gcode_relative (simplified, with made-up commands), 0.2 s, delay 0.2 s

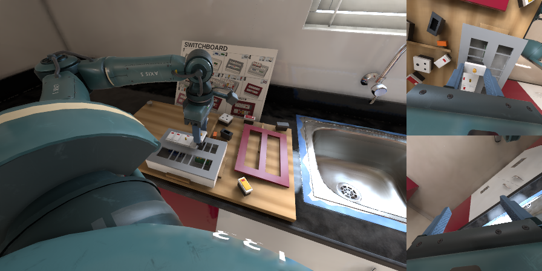R 390 -546 301, 0 0 -100, 0 100 0, 110. L 336 348 116, 0 0 -100, -89 -46 0, 44. Base. Head 47 43. Camera 85 61 468, 49 54 -69, 74 -68 0

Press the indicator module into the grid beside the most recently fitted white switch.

T2 G91 G1 X-0.3 Y0.3 Z-9.3 A0.0 B0.0 C0.0 S32.9
